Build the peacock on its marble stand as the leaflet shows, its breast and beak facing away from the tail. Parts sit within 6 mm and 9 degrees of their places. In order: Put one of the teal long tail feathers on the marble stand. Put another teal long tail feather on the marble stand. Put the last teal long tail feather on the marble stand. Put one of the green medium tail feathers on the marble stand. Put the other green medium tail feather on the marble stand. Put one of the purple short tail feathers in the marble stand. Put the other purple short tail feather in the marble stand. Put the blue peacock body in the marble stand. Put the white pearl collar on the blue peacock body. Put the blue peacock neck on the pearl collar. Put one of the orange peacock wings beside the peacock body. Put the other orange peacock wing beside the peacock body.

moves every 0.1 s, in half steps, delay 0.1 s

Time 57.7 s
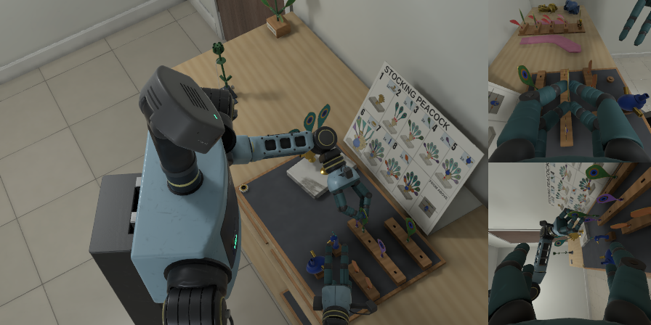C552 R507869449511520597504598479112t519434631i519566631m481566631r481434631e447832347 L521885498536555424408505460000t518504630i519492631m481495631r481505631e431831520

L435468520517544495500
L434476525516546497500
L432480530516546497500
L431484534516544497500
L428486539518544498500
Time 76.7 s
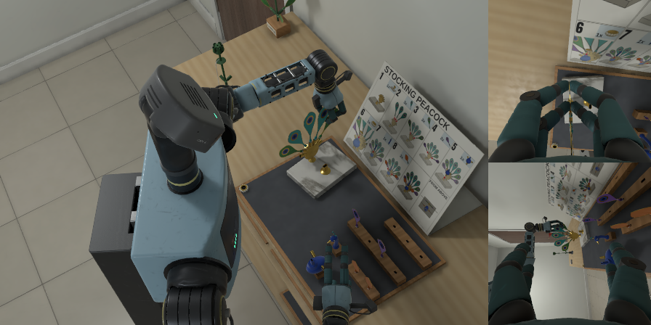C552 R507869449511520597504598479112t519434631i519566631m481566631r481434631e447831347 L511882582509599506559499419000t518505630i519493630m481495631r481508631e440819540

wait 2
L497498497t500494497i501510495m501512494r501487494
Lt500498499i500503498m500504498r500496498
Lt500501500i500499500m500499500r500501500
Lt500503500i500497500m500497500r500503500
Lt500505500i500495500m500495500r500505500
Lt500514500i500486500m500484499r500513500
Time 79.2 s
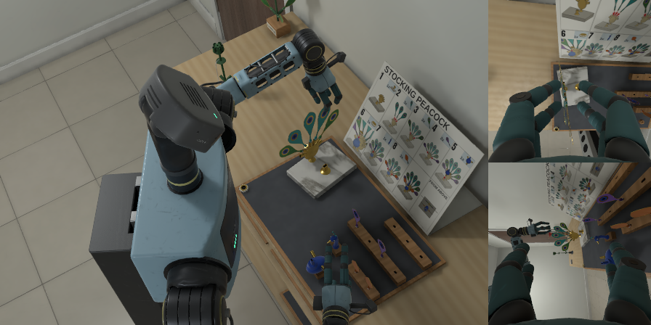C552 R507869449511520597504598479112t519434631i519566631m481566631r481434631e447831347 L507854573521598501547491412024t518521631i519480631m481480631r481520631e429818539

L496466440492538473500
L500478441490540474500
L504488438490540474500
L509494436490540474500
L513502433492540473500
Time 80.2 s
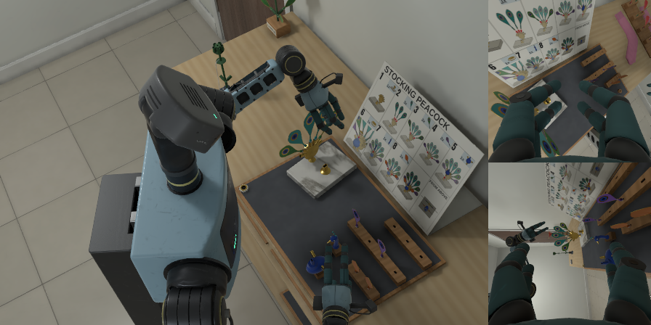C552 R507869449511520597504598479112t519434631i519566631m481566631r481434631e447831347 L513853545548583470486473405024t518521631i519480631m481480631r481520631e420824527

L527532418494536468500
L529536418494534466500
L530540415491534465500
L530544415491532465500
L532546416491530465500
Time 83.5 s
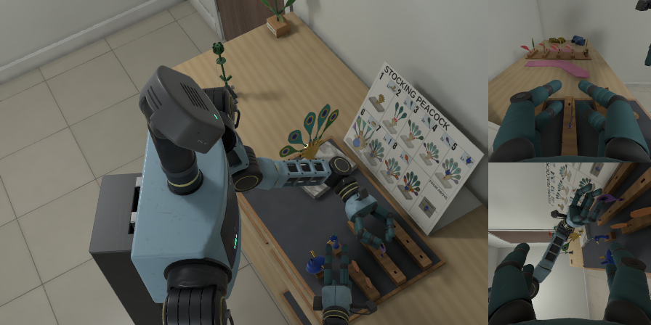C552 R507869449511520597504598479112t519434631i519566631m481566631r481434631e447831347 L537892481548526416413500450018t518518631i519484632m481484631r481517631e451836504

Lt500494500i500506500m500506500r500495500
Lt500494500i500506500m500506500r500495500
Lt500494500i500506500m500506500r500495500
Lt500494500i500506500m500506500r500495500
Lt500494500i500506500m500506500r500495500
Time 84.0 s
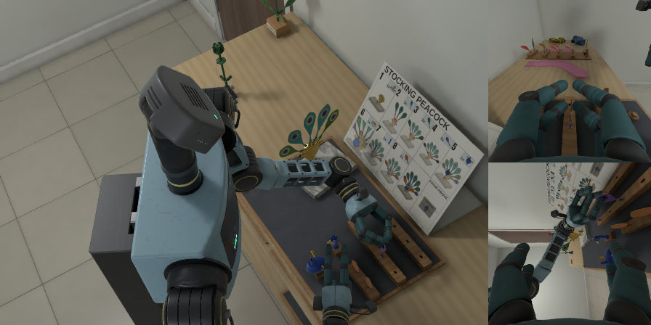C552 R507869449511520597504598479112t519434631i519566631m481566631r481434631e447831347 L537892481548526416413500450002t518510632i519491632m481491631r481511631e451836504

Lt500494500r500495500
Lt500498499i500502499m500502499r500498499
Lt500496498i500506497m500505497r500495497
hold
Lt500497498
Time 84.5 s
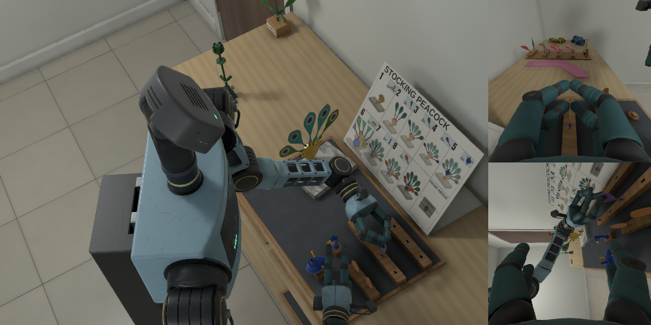C552 R507869449511520597504598479112t519434631i519566631m481566631r481434631e447831347 L537892481548526416413500450000t518507631i519494631m481494631r481508631e451836504

hold
L497494499
L497484499
L497472499
L497462499i500505498
L501458502501498502500i500504498
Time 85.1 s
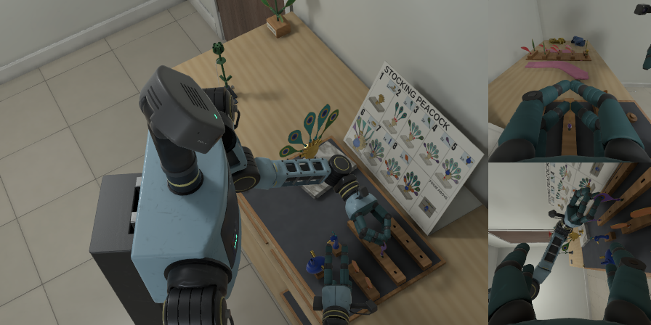C552 R507869449511520597504598479112t519434631i519566631m481566631r481434631e447831347 L537889481548526416413500450000t518507631i519494631m481494631r481508631e448837504

L504464513501496504500
L512472530502492506500t500498499
L517480549502488512500
L522484564502482518500
L525486578501476525500i500504498
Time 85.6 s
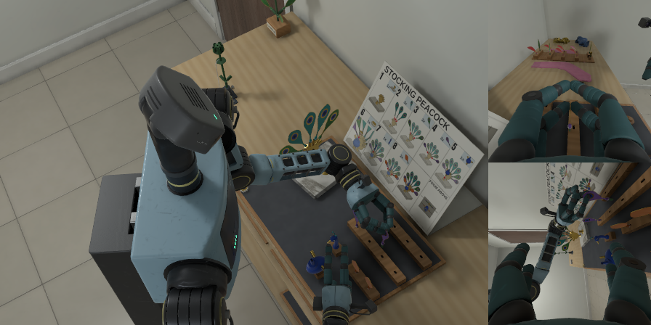C552 R507869449511520597504598479112t519434631i519566631m481566631r481434631e447831347 L540883488552530420417495445000t518507631i519494631m481494631r481508631e446836506

L523486587501472531500
L522486591502470533500
L521488594501470537500
L518488597499470538500
L515490600497470539500
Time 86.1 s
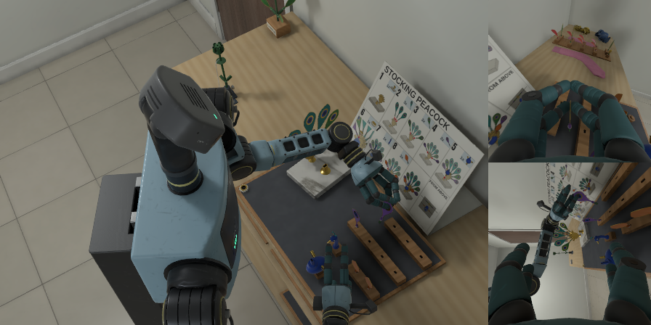C552 R507869449512520597504598479112t519434631i519566631m481566631r481434631e447831347 L545881507557545431433477429000t518507631i519494631m481494631r481508631e447835514

L511490601497468539500
L507492603497468539500
L503492604499466536500
L499494603501466535500t500498499
L494496600503464535500i500503498
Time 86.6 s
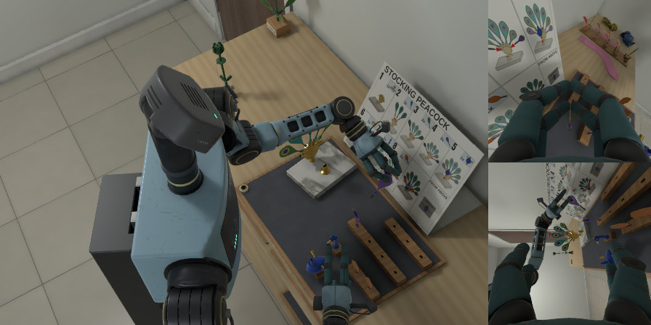C552 R507869449512520597504598479112t519434631i519566631m481566631r481434631e447831347 L547880529558559444460461417000t518507631i519494631m481494631r481508631e451831523

L491498599504464534500
L486498597506462532500
L483500593508462531500
L480502590512462530500
L480502588514462531500
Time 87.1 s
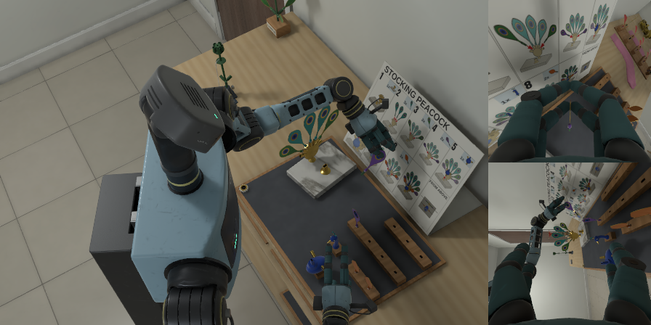C552 R507869449512520597504598479112t519434631i519566631m481566631r481434631e447831347 L545881550554575462493459409000t518507631i519494630m481494631r481508631e452827530

L476504583516464531500
L475504579516464531500
L472506578516464531500
L471508574517464533500
L470508572517466533500
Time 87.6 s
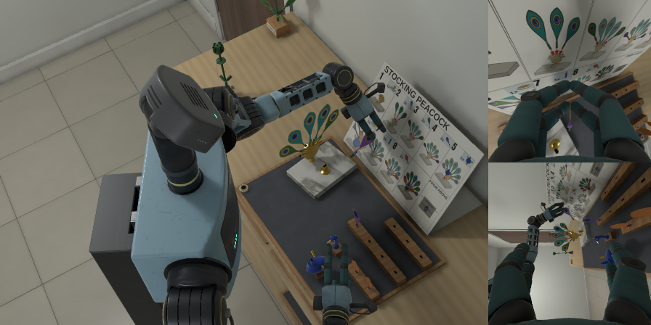C552 R507869449512520597504598479112t519434631i519566631m481566631r481434631e447831347 L540883568543589483525471408000t518507631i519494630m481494631r481508631e453823535

L468508571517466534500
L465510570515466533500
L461512569515466533500
L458516568512468532500
L458516566512472530500
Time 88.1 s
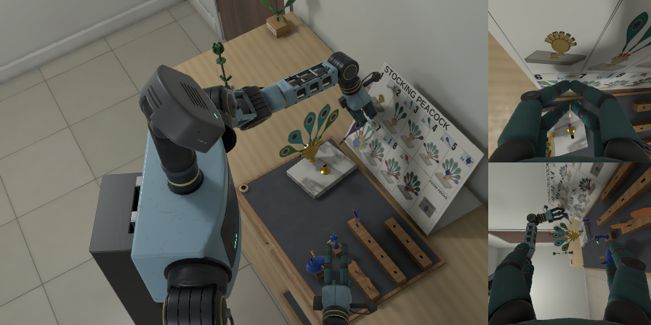C552 R507869449512520597504598479112t519434631i519566631m481566631r481434631e447831347 L533886583523597501551489415000t518507631i519494630m481494631r481508631e459818539

L458518559508474527500
L459516549507480521500
L462514533504486513500
L470512518502492508500
L481506506
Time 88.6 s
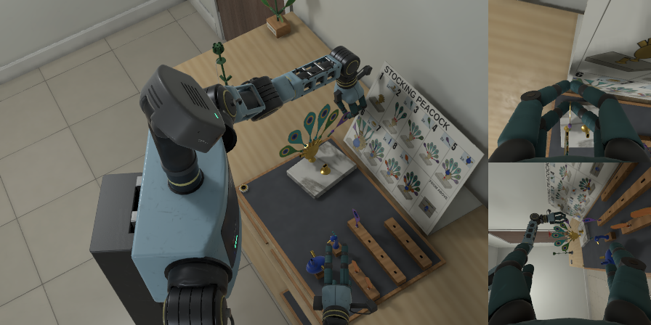C552 R507869449512520597504598479112t519434631i519566631m481566631r481434631e447831347 L525890593508599507563500423000t518507631i519494630m481494631r481508631e465813541

L490502501501498502500
hold
hold
hold
hold
hold
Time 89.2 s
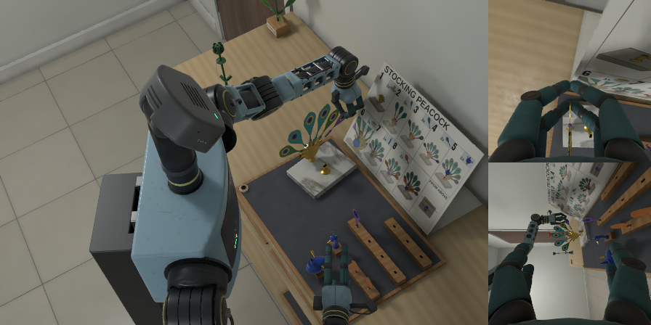C552 R507869449511520597504598479112t519434631i519566631m481566631r481434631e447831347 L524891594507599507564501423000t518507631i519494630m481494631r481508631e465813541

L496496495
hold
L498496494
hold
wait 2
L494500495501500502500
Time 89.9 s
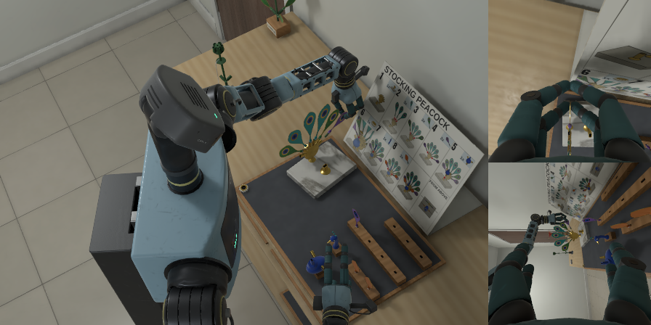C552 R507869449511520597504598479112t519434631i519566631m481566631r481434631e447831347 L524890593507599507564501423000t518507631i519494630m481494631r481508631e465814541

L491502492
L488502489501498502500
L488502489
L488502489
L489502491
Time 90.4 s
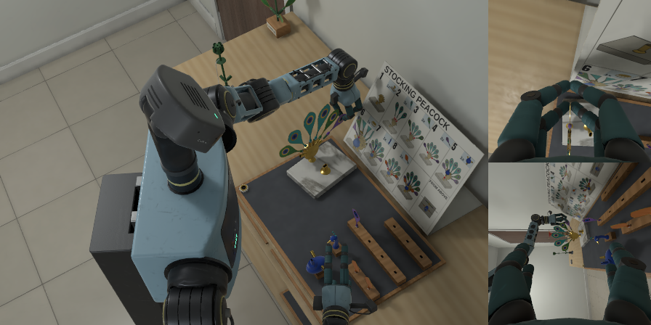C552 R507869449511520597504598479112t519434631i519566631m481566631r481434631e447831347 L523891592506599508565502424000t518507631i519494630m481494631r481508631e462815540

L489502491
L489502491
L488502489
L488504487
L488504487
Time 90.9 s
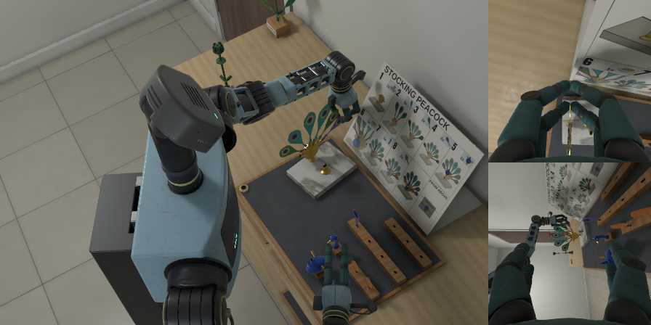C552 R507869449511520597504598479112t519434631i519566631m481566631r481434631e447831347 L521892590506600508565502424000t518507631i519494630m481494631r481508631e459817540

L486504488
L489502491
L491502492
L494500495
hold
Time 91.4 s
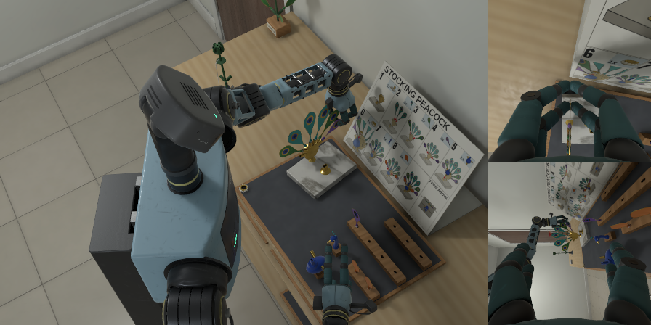C552 R507869449511520597504598479112t519434631i519566631m481566631r481434631e447831347 L519893589506600508565502424000t518507631i519494630m481494631r481508631e457818540

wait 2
Lt500502499i500499499m500500499r500499499
Lt500509500i500491500m500492500r500506500
Lt500514501i500485501m500487501r500511501
Lt500512501m500487501r500511501
Lm500491500
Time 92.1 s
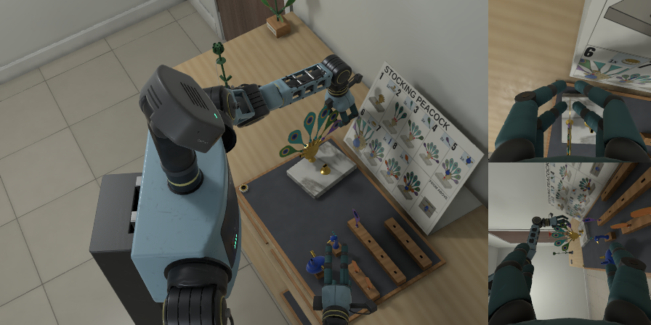C552 R507869449511520597504598479112t519434631i519566631m481566631r481434631e447831347 L519893589506600508565502424020t518519631i519483631m481484631r481516631e457818540

Lt500502500
Li500499500
hold
L497496497t500499500i500501500
L497494497
L497484497
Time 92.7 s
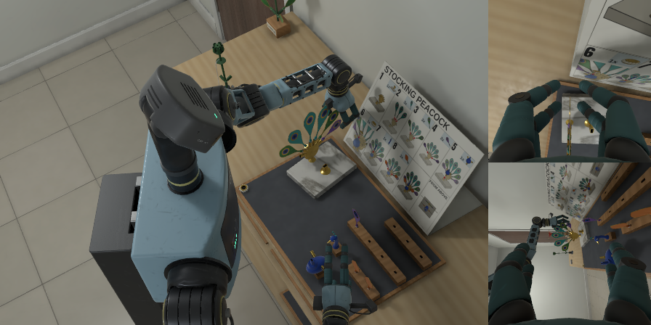C552 R507869449511520597504598479112t519434631i519566631m481566631r481434631e447831347 L519893589506600508565502424025t518520631i519480631m481480631r481520631e456818540

L499472498502502499500
L508462500502506499500
L518456503500512500500
L530454503499518498500
L539450503501526496500
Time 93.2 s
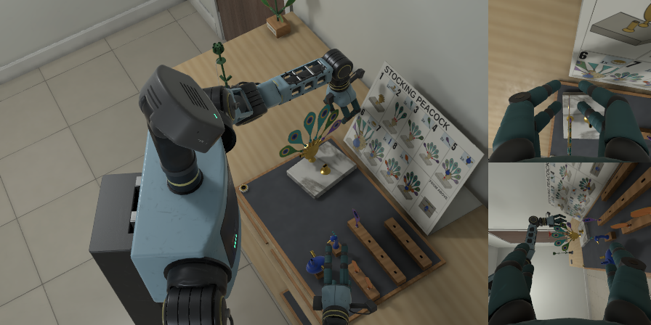C552 R506869449511520597504598479112t519434631i519566631m481566631r481434631e447831347 L521886589507599508560502420024t518520631i519480631m481480631r481520631e456817541

L541448496502534493500
L540448487503540489500
L533450473502542485500
L528454462500544481500
L519458448500544481500
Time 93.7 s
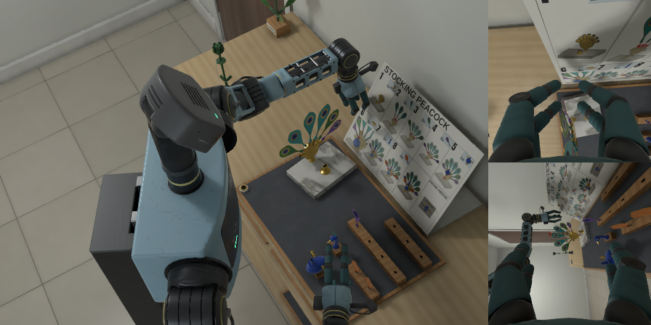C552 R507869449511520597504598479112t519434631i519566631m481566631r481434631e447831347 L530876586517598506536499407024t518520631i519480631m481480631r481520631e455815542

L511464436498544482500
L503470424497546484500e451510497
L498476413496546487500
L491484406495548491500
L488490401496548495500
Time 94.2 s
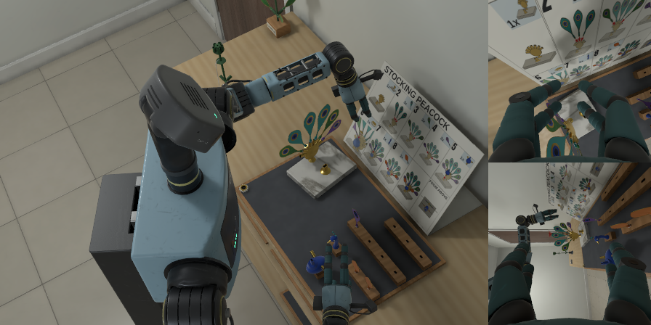C552 R507869449511520597504598479112t519434631i519566631m481566631r481434631e447831347 L531870571528596497504496400024t518520631i519480631m481480631r481520631e445818542

L486496402497548499500
L485500400499548503500
L485504400501548504500
L484506402502548506500
L484510402504548505500
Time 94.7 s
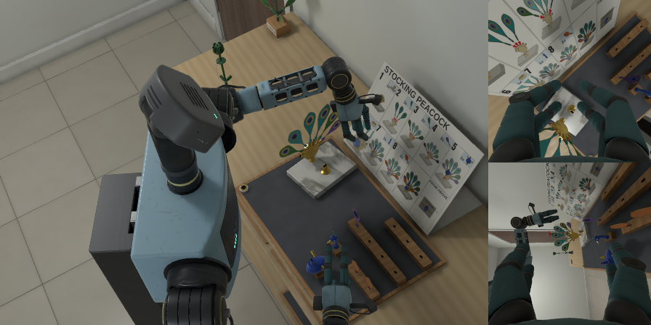C552 R507869449511520597504598479112t519434631i519566631m481566631r481434631e447831347 L528870550524596489470497405024t518520631i519480631m481480631r481520631e440819540

L485514404504548507500
L485518404504548507500
L487520406506548506500
L489522405506548505500
L489526405506548505500
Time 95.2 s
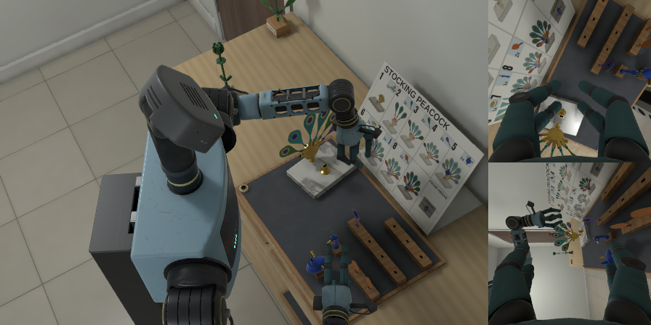C552 R507869449512520597504598479112t519434631i519566631m481566631r481434631e447831347 L525874531516598486439499421024t518520631i519480631m481480631r481520631e440820539

L491534398505548503500
L492544394505548503500
L496558394503542501500
L499570402502536499500
L503576422500526500500
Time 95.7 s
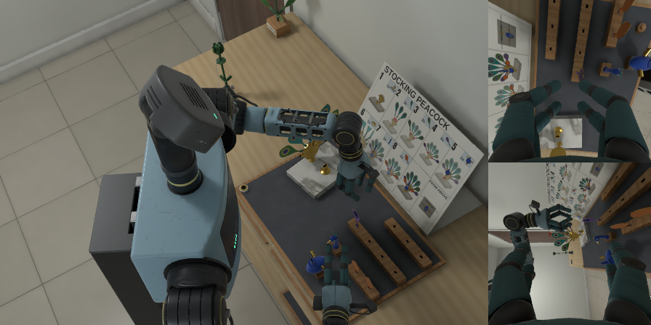C552 R507869449512520597504598479112t519434631i519566631m481566631r481434631e447831347 L524884510509599486417500444024t518520631i519480631m481480631r481520631e444824535

L503576442499516498500
L502566468
L501552483
L498532494
hold
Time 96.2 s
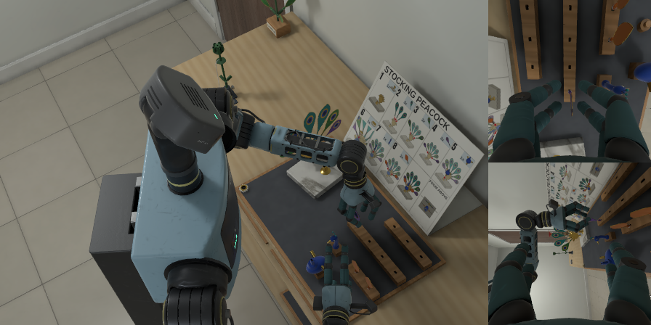C552 R507869449512520597504598479112t519434631i519566631m481566631r481434631e447831347 L525897502509598485413500450024t518520631i519480631m481480631r481520631e447828529

L497504499
hold
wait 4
L500500500
hold
hold
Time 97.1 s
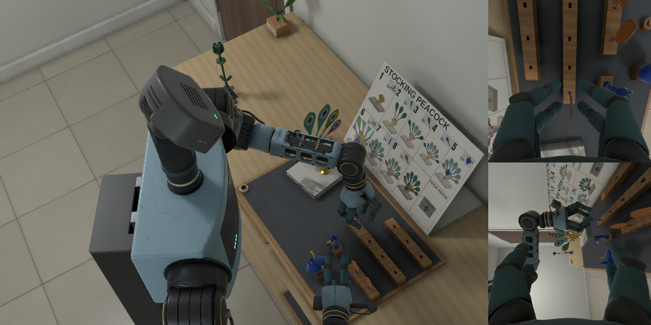C552 R507869449511520597504598479112t519434631i519566631m481566631r481434631e447831347 L525898502509598485414500450024t518520631i519480631m481480631r481520631e447828529

hold
L497498499t500495500i500506500m500505500r500494500
L497496499502502499500
Lt500495500r500494500
Lt500495500i500506500m500505500r500494500
L498500501500500500500t500495500i500506500m500505500r500494500
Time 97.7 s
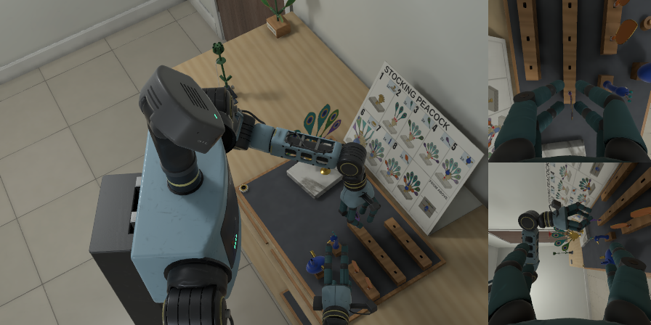C552 R507869449511520597504598479112t519434631i519566631m481566631r481434631e447831347 L525898502509599485413500450012t518514631i519486631m481485631r481514631e447828529

Lt500495500r500494500
Lt500495500i500506500m500505500r500494500
Lt500495500i500506500m500505500r500494500
Lt500495500
Lt500496500m500505500
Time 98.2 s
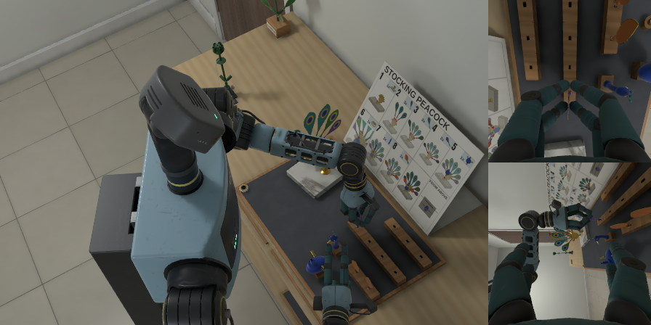C552 R507869449511520597504598479112t519434631i519566631m481566631r481434631e447831347 L525898502509599485413500450000t518507631i519493632m481491631r481506632e447828529

Lt500498499i500504498m500503499r500496498
Lt500497498i500506497m500505498r500494497
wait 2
L497488499m500504498
L497476499
L497460499
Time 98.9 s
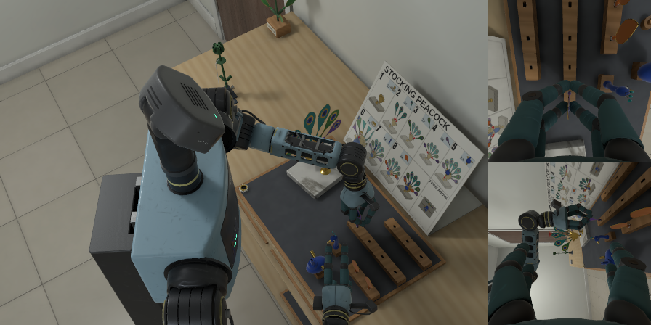C552 R507869449511520597504598479112t519434631i519566631m481566631r481434631e447831347 L525897502509599485413500450000t518507631i519494631m481491631r481506631e447827529

L496454499
L486456502504504501500
L477462505508508500500t500498499
L467472508516514497500i500504498
L459478511522520495500
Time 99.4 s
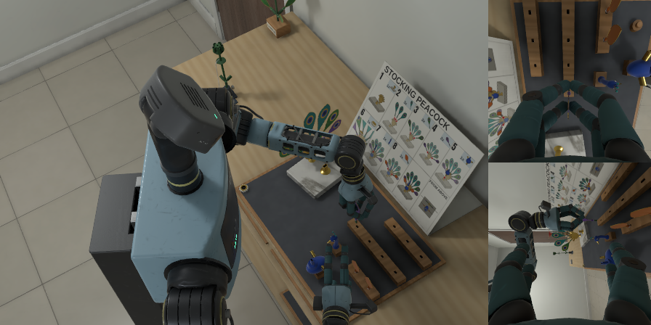C552 R507869449511520597504598479112t519434631i519566631m481566631r481434631e447831347 L523889503509599488412502453000t518507631i519494631m481491631r481505631e444825533

L454484512526526496500
L450488516530530495500
L449494518532534496500i500504498
L446496521534534496500
L444498522534536496500
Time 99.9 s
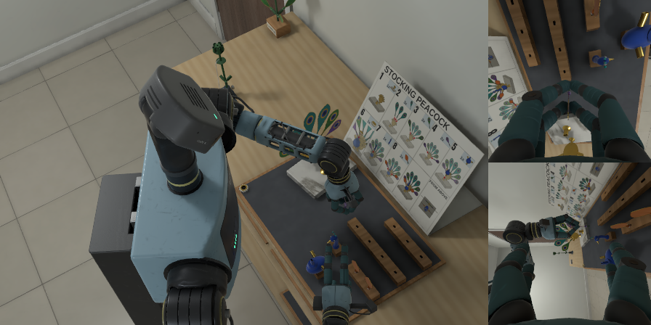C552 R507869449511520597504598479112t519434631i519566631m481566631r481434631e447831347 L513886507512599506405513473000t518507631i519494631m481491631r481505631e439820539

L441500525534534496500
L439504527534534496500t500498499
L438506530534534496500
L437508532534534496500
L437508532536534495500e480458531
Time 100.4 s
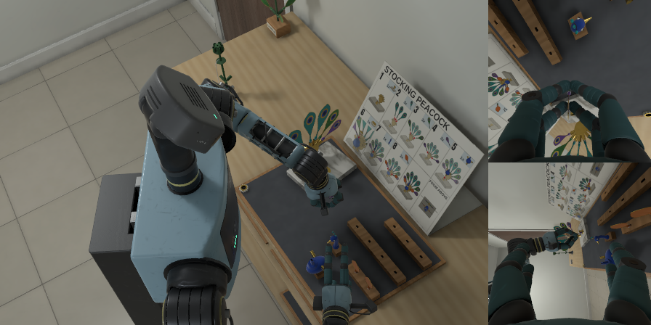C552 R507869449511520597504598479112t519434631i519566631m481566631r481434631e447831347 L501887513520594526402521501000t518507631i519494631m481491631r481505631e432813546

L436510535536534495500e482458529
L438510536536534493500
L437514539536534493500
L437514541536534493500
L440514542536534493500i500503498
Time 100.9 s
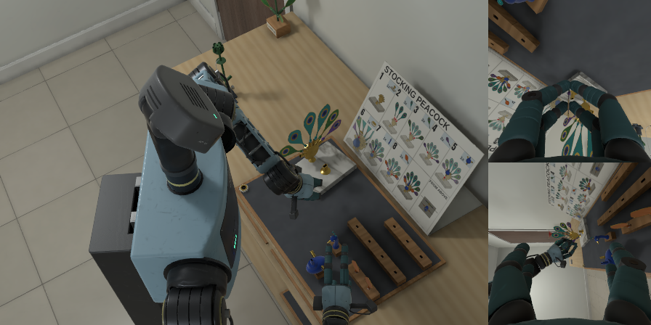C552 R507869449511520597504598479112t519434631i519566631m481566631r481434631e447831347 L489889522533584542407521531000t518507631i519494631m481491631r481505631e429804551

L440514542536534493500
L442514543536534493500
L444514543536534493500t500499499
L444514543536532493500
L447514544536532493500
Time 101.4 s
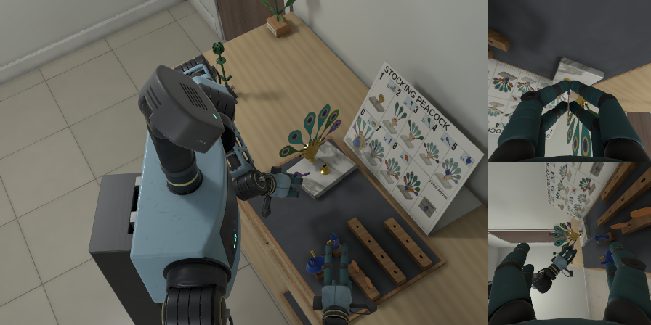C552 R507869449511520597504598479112t519434631i519566631m481566631r481434631e447831347 L478892532549570552419515557000t518507631i519494630m481491631r481505631e425800552

L447514546534532494500t500498499
L450514547532530494500
L456512545526526496500
L463512543522522497500
L476512537516516497500
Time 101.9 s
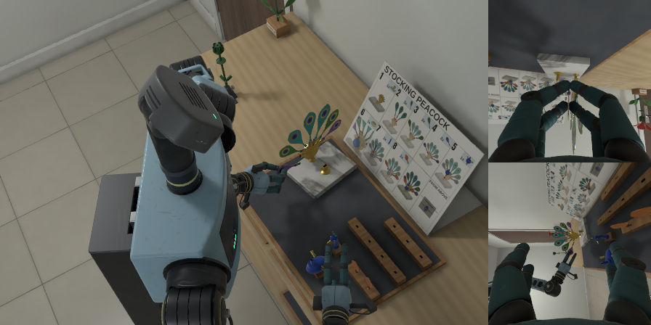C552 R506869449511520597504598479112t519434631i519566631m481566631r481434631e447831347 L468895542564555553434504575000t518507630i519494630m481491631r481505631e422800551

L487510531512510498500
L494506521
hold
hold
hold
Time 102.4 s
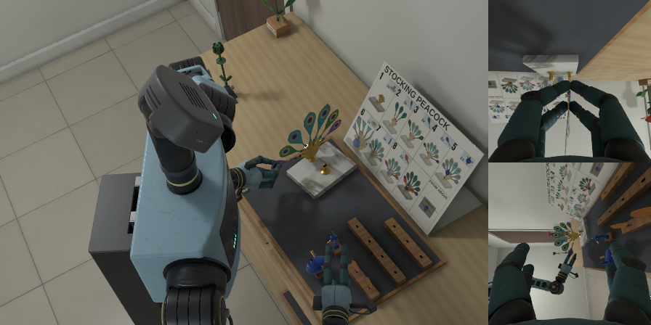C552 R506869449512520597504598479112t519434631i519566631m481566631r481434631e447831347 L466896547568551553439499579000t518507630i519494630m481491631r481505631e422800551

hold
L504500501
L509500503
L512502505
L510502505
L508502506500502500500
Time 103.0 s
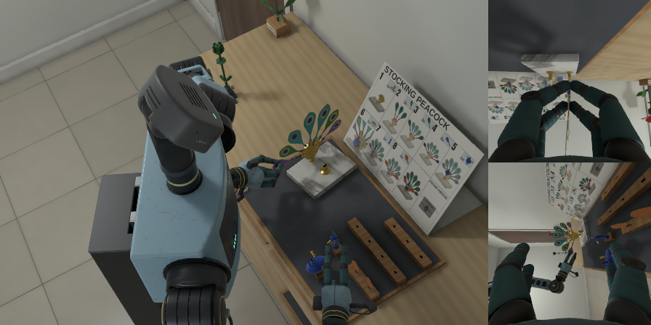C552 R506869449512520597504598479112t519434631i519566631m481566631r481434631e447831347 L468897548567551553439499579000t518507630i519494630m481491631r481505631e423800551

L508502506
L508502506
L508504506
L508504506
L511504507
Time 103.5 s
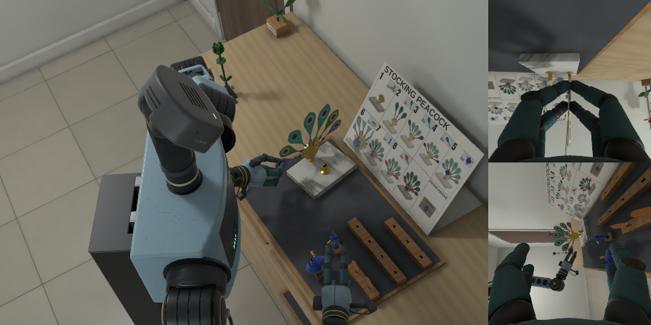C552 R506869449512520597504598479112t519434631i519566631m481566631r481434631e447831347 L470898549568551552439499580000t518507630i519494630m481491631r481505631e423800551

L511504507
L511504507
L508504506i500504498
L506502505
Li500504499
